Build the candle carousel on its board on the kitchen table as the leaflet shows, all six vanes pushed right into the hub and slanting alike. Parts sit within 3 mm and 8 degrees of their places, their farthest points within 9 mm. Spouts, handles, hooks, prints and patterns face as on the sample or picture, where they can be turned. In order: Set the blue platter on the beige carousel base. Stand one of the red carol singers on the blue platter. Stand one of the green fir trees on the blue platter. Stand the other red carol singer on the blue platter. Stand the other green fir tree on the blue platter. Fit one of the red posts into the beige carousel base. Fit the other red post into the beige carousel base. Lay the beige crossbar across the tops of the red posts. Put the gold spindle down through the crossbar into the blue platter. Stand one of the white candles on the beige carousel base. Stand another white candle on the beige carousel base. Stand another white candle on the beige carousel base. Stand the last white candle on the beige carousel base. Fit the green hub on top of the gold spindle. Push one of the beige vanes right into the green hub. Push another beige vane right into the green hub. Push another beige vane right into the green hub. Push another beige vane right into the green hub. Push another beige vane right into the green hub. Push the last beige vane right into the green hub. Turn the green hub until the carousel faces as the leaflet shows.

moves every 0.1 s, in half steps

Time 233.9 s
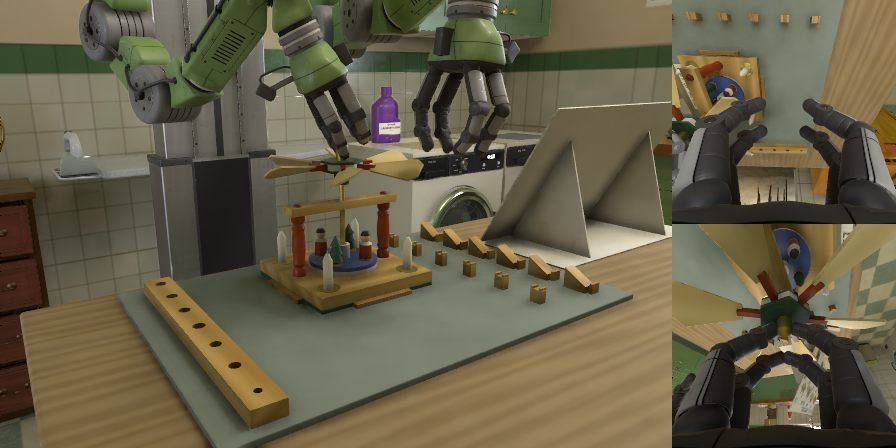C515 R503519450542590510477500597010t518488645i518514645m482505642r482495642e424501486 L534516420489599494555501416040t518528646i518472647m482472646r482528647e514469497

Ri502456469 L448514412495500507500
Ri502456469 L456544434
Ri502456469 L464574457
Ri502456469 L474596482
Ri502456469 L482604500498500498500
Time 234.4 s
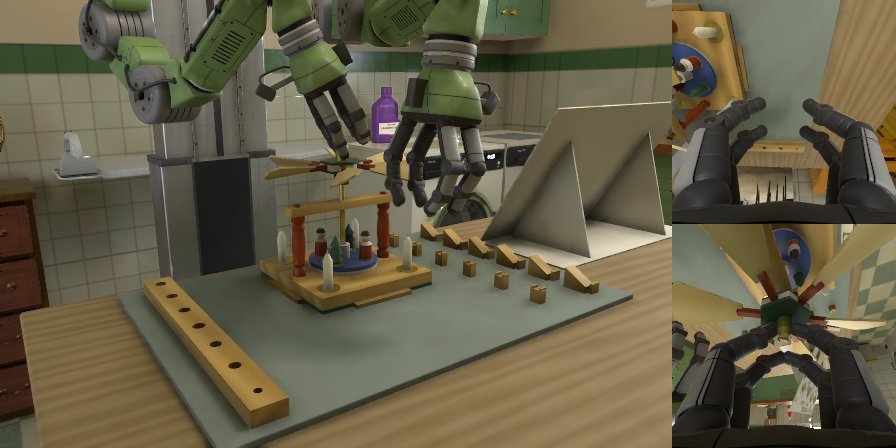C515 R503519450542590510477500597010t518488645i518514645m482505642r482495642e424501486 L524534406487599493554502416040t518528646i518472647m482472646r482528647e511469485

Ri502456469 L487606509500500498500
Ri502456469 L485602509502500500500
R500502502i502456469 L475588514504500502500
Ri502456469 L470572519504500502500
Ri502456469 L472548519504500502500
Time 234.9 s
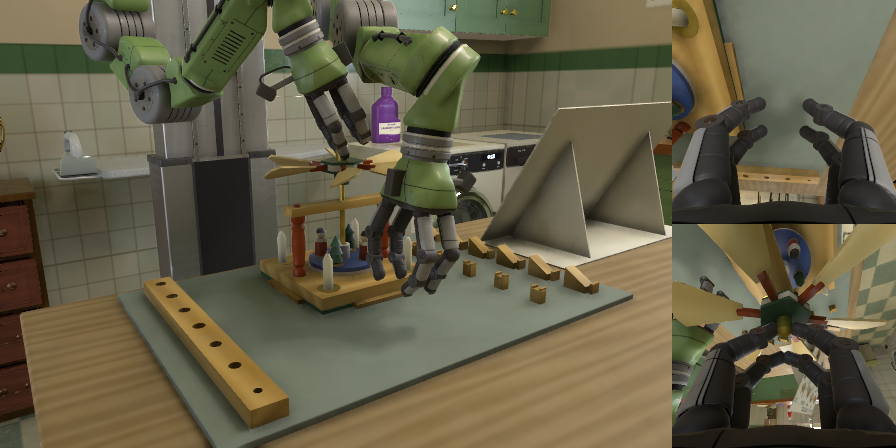C515 R503519450542590510477500597010t518488645i518514645m482505642r482495642e424501486 L518558409486599497554506416040t518528646i518472647m482472646r482528647e509477484

Ri502456469 L479526514
Ri502456469 L489512509502500502500
Ri502456469
Ri502456469
Ri502456469
Ri502456469
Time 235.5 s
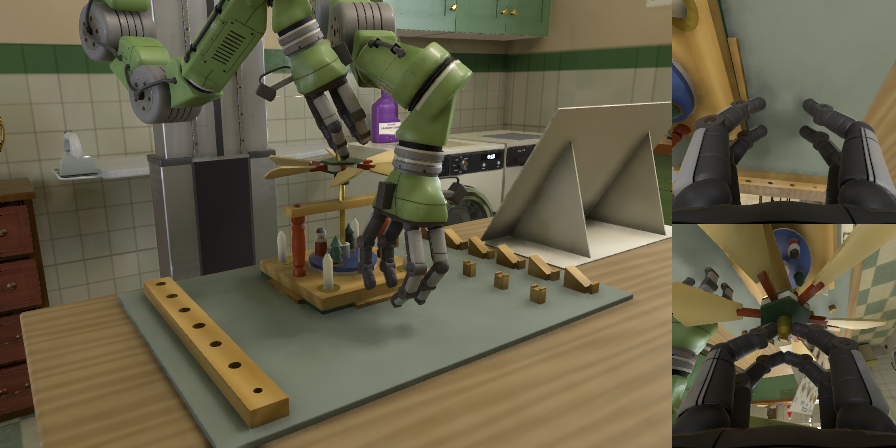C515 R503519450542590510477500597010t518488645i518514645m482505642r482495642e424501486 L516560411485599499554507416040t518528646i518472647m482472646r482528647e508477484

Ri502456469
Ri502456469 L500496504
Ri502456469
Ri502456469
Ri502456469
Ri502456469
Ri502456469
Ri502456469 Li500483500
Ri502456469 Li500480501
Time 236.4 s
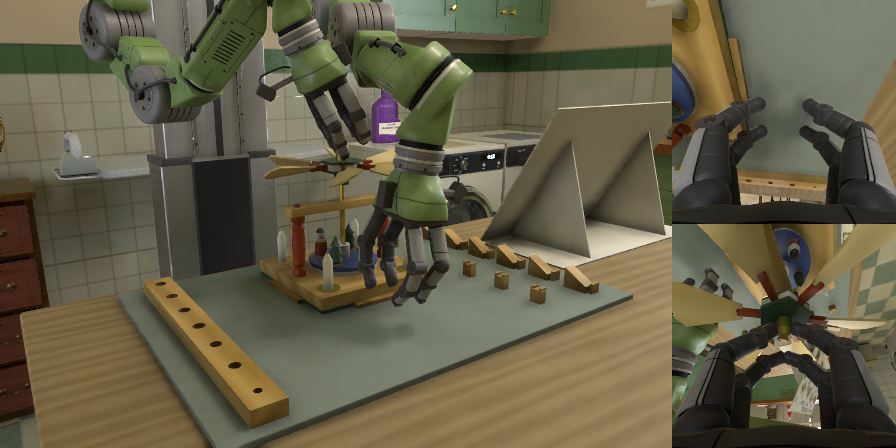C515 R503519450542590510477500597010t518488645i518514645m482505642r482495642e424501486 L516560411485599499554507416043t518528646i518469647m482472646r482528647e508477484

Ri502456469 Li500480500
Ri502456469 Li500480498
Ri502456469 Li500480497
Ri502456469 Li500483497
Ri502456469 Li500488498
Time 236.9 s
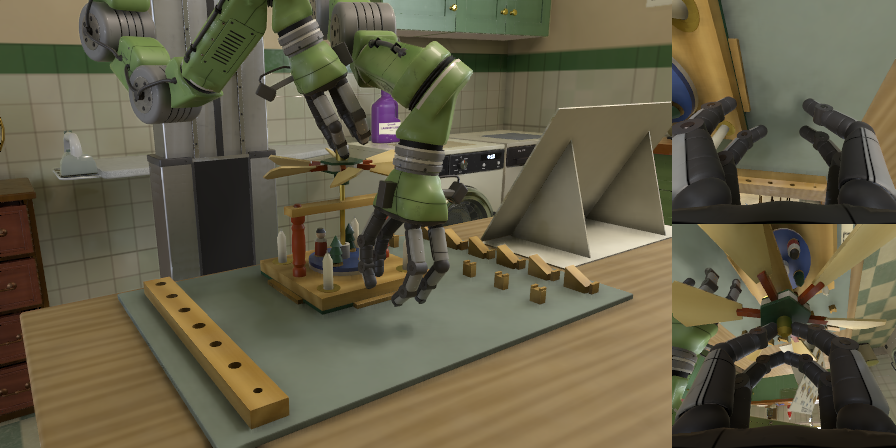C515 R503519450542590510477500597010t518488645i518514645m482505642r482495642e424501486 L516560411485599499554507416075t518528646i518437645m482472646r482528647e508477484

Ri502456469 Li500491499
Ri502456469 Li500493499
Ri502456469 Li500493499
Ri502456469 Li500493499
Ri502456469 Li500493499
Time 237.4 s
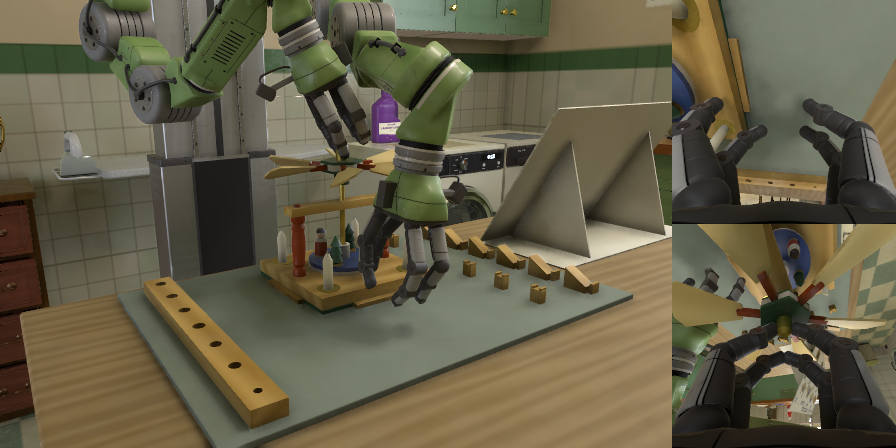C515 R503519450542590510477500597010t518488645i518514645m482505642r482495642e424501486 L516560411485599499554507416088t518528646i518424644m482472646r482528647e508477484

Ri503456469 Li500493498
Ri503456469 L499502506i500493497
Ri503456469 L495512511i500492497
Ri503456469 L493520515i500493497
Ri503456469 L495520514
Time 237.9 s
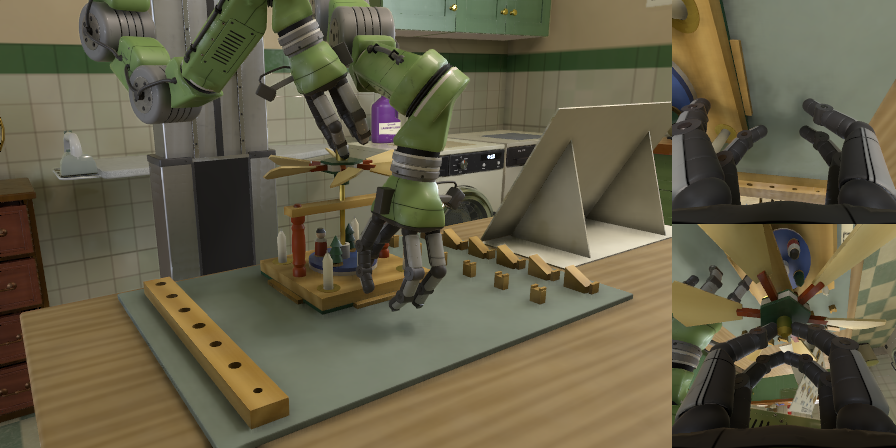C515 R503519450542590510477500597010t518488645i518514645m482505642r482495642e424501486 L515563412485599499554508416100t518528646i518412640m482472646r482528647e507480485

Ri503456469 L493514515
Ri503456469 L492506519
Ri503456469 L492500519
Ri503456469 L493500515i500498499
Ri503456469 L497502512500500500500i500493495
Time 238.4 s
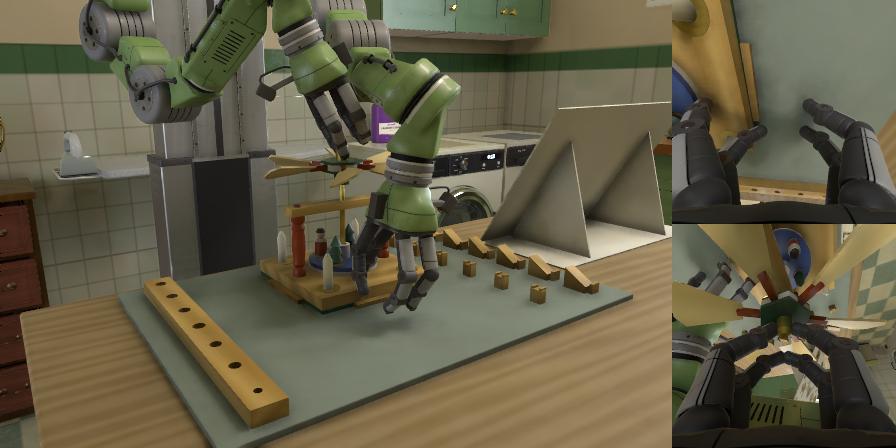C515 R503519450542590510477500597010t518488645i518514645m482505642r482495642e424501486 L514565415485599499554507416096t518528646i518416642m482472646r482528647e506484490

Rt499530482i503456469 L503500510i500487491
Ri503456469 L505502510i500484489
Ri503456469 L503500506i500482487
Ri503456469 L504500500i500482487
Ri503456469 L507498489
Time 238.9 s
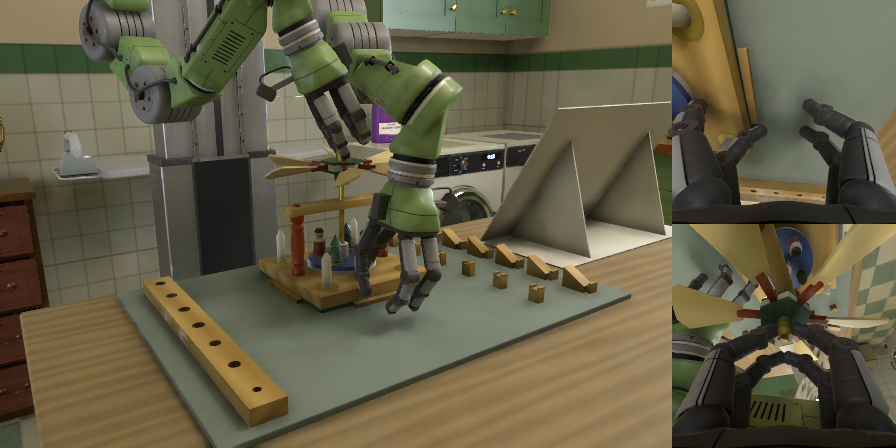C515 R503519450542590510477499597010t517488645i518514645m482505642r482495642e424501486 L515565416485599498554507416102t518528646i518410638m482472646r482528647e507484490

Rt501530482i503456469 L507496487i500488491
Ri503456469 Li500494495
Ri503456469 Li500505505
Rt500530482i503456469 Li500510508
Ri503456469 Li500510508
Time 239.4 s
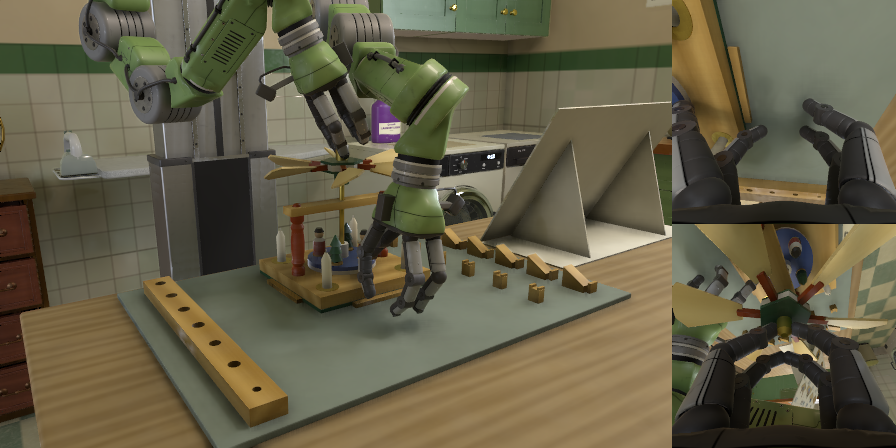C515 R503519450542590510477500597010t518488645i518514645m482505642r482495642e424501486 L516565414485599498554507416109t518528646i518403634m482472646r482528647e508481487

R498502504498502498500i503456469
R499502506494504497500i503456469 Li500503502
R499502506494504497500i503456469
R499502506496504498500i503456469
Ri503456469
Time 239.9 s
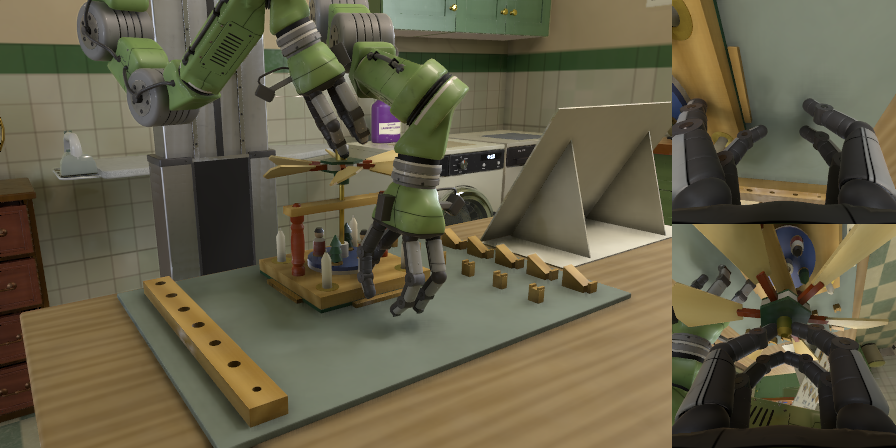C515 R503519450544589506480504598010t518488645i518514645m482505642r482495642e423502487 L516565414485599498554507416102t518528646i518410639m482472646r482528647e508481487

Ri503456469
Ri503456469 L500500502
Ri503456469
Ri503456469
R498502504i503456469 L500490500
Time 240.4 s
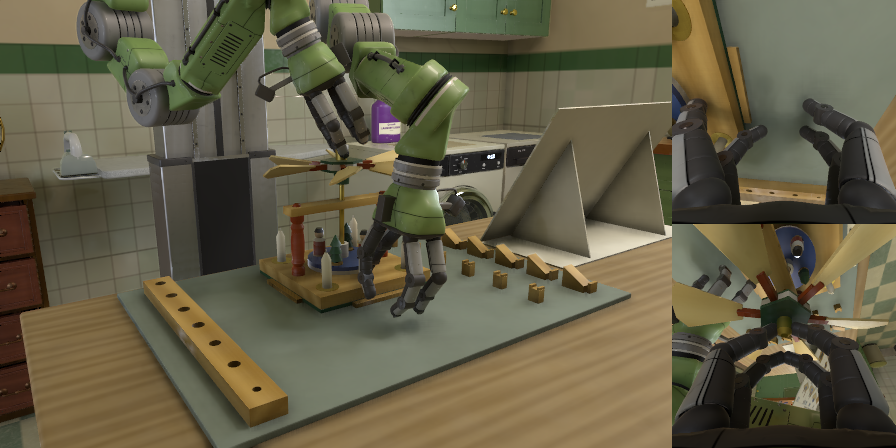C515 R503519450544590506480504598010t518488645i518514645m482505642r482495642e423502487 L516565414485599499554507416102t518528646i518410639m482472646r482528647e508481487

Ri503456469 L501480494
Ri503456469 L511462487496498498500
Ri503456469 L526440478494498497500
Ri503456469 L534418477492500497500
Ri503456469 L529400485494500499500
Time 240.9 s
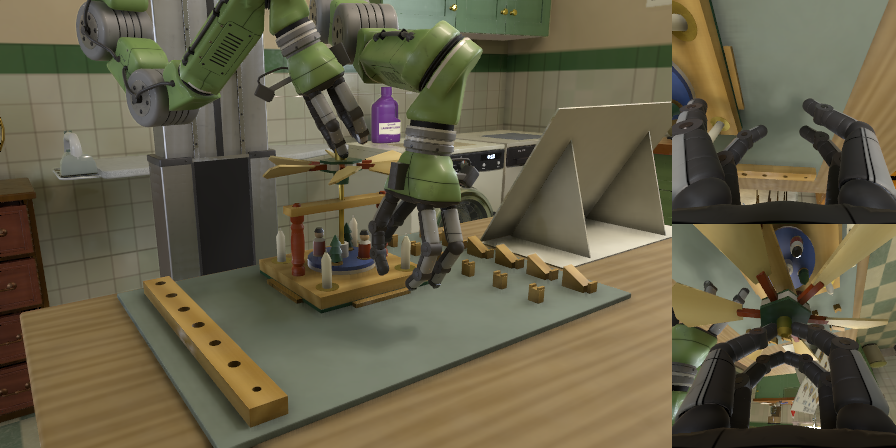C515 R503519450544590506480504598010t518488645i518514645m482505642r482495642e422502488 L521552409487599494555502416102t518528646i518410639m482472646r482528647e509477486

Ri503456469 L522394494496500500500
Ri503456469 L516388497
Ri503456469 L517392507498500500500
Ri503456469 L522394518
Ri503456469 L530416541
